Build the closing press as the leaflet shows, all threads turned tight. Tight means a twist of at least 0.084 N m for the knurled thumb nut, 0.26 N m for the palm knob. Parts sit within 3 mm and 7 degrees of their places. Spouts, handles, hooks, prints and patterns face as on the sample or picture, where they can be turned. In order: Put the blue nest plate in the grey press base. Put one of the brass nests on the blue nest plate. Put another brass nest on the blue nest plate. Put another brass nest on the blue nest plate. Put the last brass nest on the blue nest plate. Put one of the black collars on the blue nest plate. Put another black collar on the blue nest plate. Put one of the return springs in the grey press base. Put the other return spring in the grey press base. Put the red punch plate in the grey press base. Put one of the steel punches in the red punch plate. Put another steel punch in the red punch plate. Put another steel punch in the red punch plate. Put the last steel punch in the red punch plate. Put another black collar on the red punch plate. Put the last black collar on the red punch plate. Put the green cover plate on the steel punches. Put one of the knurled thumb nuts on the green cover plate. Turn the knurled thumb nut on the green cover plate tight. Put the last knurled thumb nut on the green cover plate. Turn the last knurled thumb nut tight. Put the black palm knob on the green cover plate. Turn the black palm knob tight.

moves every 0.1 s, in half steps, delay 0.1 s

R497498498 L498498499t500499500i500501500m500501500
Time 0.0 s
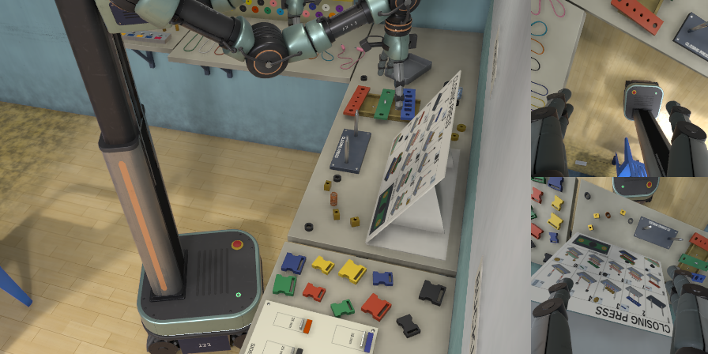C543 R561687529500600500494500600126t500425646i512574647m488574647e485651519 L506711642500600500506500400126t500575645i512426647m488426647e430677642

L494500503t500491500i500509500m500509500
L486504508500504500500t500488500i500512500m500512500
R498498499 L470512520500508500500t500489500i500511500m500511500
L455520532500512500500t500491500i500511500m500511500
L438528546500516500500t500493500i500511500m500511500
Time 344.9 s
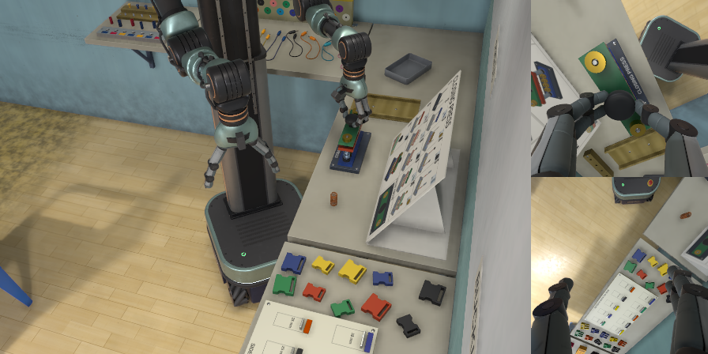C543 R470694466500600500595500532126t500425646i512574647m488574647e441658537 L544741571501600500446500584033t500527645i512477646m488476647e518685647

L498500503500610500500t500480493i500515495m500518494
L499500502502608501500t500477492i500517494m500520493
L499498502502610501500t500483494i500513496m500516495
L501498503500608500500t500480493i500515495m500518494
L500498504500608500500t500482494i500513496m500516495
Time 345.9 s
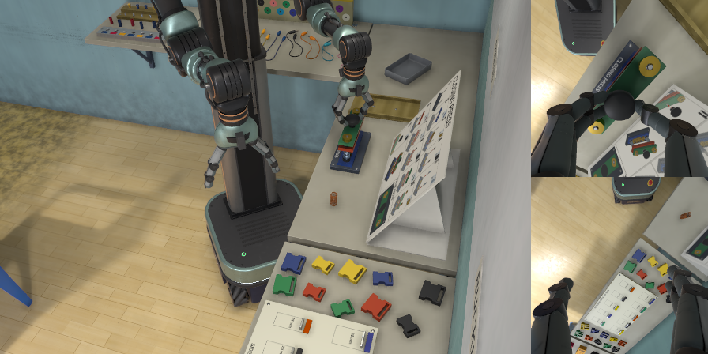C543 R470694466500600500595500532126t500425646i512574647m488574647e441658537 L544741572500600500598500518033t500527645i512477646m488476646e519685648

L500498500500608500500
L500498500500610500500t500480493i500515495m500517494
L500498500500612500500t500481494i500514496m500517495
L500500500500602500500t500479493i500516495m500519494
L500500500500566500500t500481494i500514496m500517495
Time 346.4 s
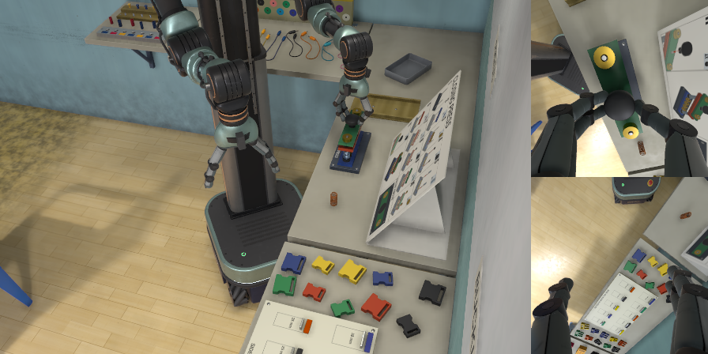C543 R470694466500600500595500532126t500425646i512574647m488574647e441658537 L544741572500600500570500429033t500527645i512477646m488476646e520685648

L499498502t500483495i500513496m500516495
hold
hold
L499500502498498499500t500487496i500510497m500512497
L499500502498496499500t500495499i500503499m500504499
L499498502500492500500t500501500i500499500m500499500
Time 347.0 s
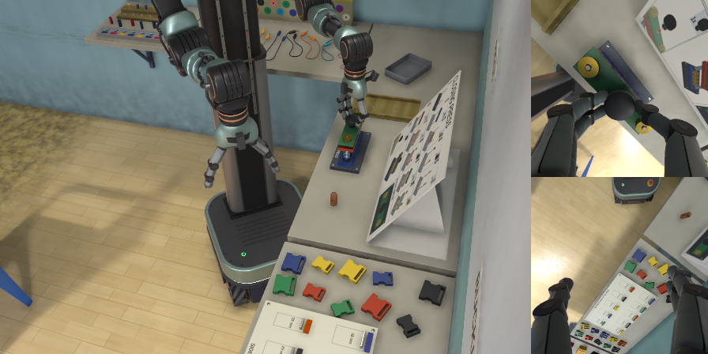C543 R470694466500600500595500532126t500425646i512574647m488574647e441658537 L544742572500600500547500412034t500527645i512477646m488476647e520685648

L499498502500486500500t500502500i500498500m500498500
L499500502500452500500t500503500i500497500m500497500
L499500502501416498500t500504500i500496500m500496500
L496498503500396500500t500505500i500492500m500493500
L496498503500392500500t500502500m500495500
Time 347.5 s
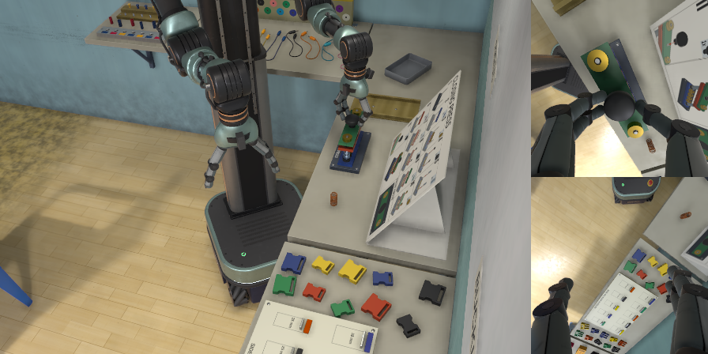C543 R470694466500600500595500532126t500425646i512574647m488574647e441658536 L544742572500600500574500433041t500531645i512474646m488472647e520685648

L498498503500392500500m500497500
L499498502500390500500i500498500
L499498502500392500500
L499498502500390500500
L497498501501390498500
